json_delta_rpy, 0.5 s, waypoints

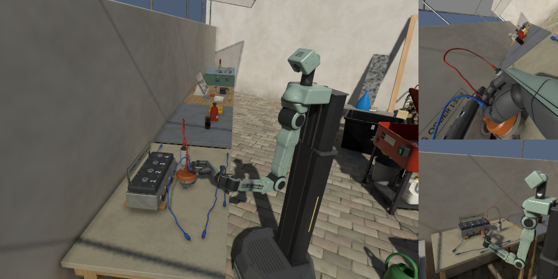R 622 -90 141, 96 -28 -2, -28 -96 5, 10, tips 20 39 149, 31 68 150, 9 68 150, -14 52 67. Base. Camera 887 1122 870, -26 -88 -40, -96 27 4

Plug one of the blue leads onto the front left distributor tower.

{"arm": {"position": {"x": -1.0, "y": 0.3, "z": -6.1}, "grip": 0.00, "thumb": {"thumb_x": 0.3, "thumb_y": 20.9, "thumb_z": -6.9}, "index": {"index_x": -1.3, "index_y": -9.8, "index_z": -3.6}, "middle": {"middle_x": -1.2, "middle_y": -10.2, "middle_z": -4.5}, "ring": {"ring_x": 0.0, "ring_y": 0.1, "ring_z": 0.0}}}
